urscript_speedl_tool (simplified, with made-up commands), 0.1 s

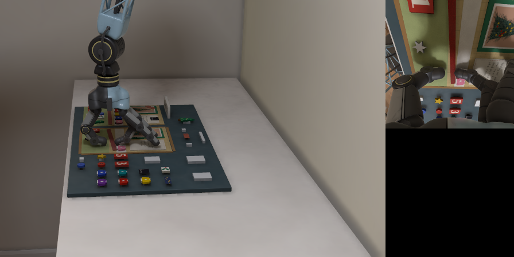R -213 673 1688, 2 100 0, 99 -2 14, 19, tips 0 -22 157, 30 125 157, 0 21 161, -30 125 157. Camera 1542, 1 34 94, 100 -3 0

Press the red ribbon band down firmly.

speedl(in_tool([0.001, 0.004, -0.032, 0.00, 0.00, 0.00]), a=5)
rq_move(229)
set_thumb([0.000, 0.000, 0.000])
set_index([0.000, 0.000, 0.000])
set_middle([0.000, -0.011, -0.004])
set_ring([0.000, 0.000, 0.000])
